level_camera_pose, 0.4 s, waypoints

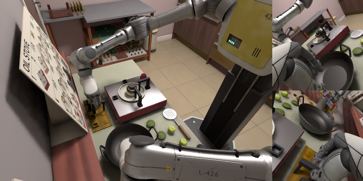R -192 614 547, 0 100 0, 39 0 -92, 7, tips 17 38 134, 25 61 135, 7 61 135, -12 46 60. L 1 541 238, -3 98 20, 18 20 -96, 26, tips 15 -30 134, 26 -72 136, 7 -72 135, -11 -43 71. Base. Camera 699, 1 69 72, 100 -1 0
R452654387500600500539500408007t500500500i500500500m500500500r500500500 L500635310497598520518520404026t500500500i500500500m500500500r500500500 B500500500

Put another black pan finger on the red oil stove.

R456632391500600500525500403000t500519493i498491497m499491496 Li500499500r500499500
